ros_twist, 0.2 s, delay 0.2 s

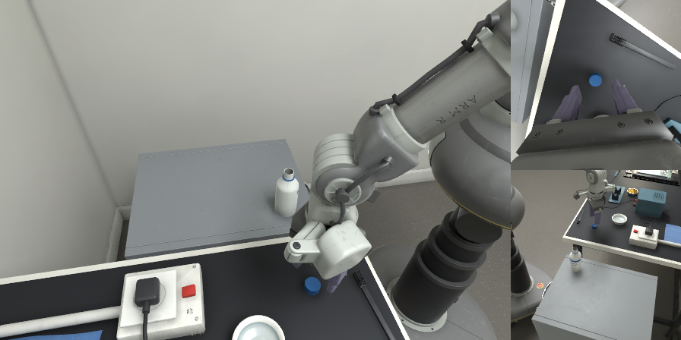R 239 453 63, 0 0 -100, -99 12 0, 56. Camera 161 749 542, 42 -61 -67, -82 -57 1

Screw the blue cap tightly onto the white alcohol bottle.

twist: {linear: {x: 0.000, y: 0.000, z: -0.059}, angular: {x: 0.00, y: 0.00, z: 0.00}}
gripper: {position: 0.047}
